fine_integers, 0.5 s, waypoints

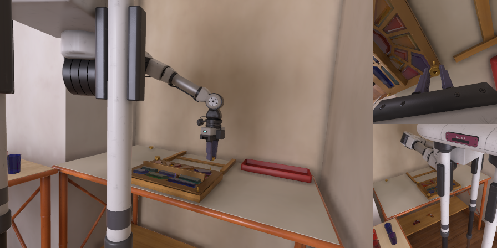R 571 -325 89, 0 -1 -100, 86 -52 1, 24. Base. Camera -271 -353 297, 98 16 -10, 17 -98 6
57143,-32463,8899,27249,15408,-85,2391,0,0,0

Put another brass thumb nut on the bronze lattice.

56992,-32201,6545,27324,15450,-71,0,-2,3,2
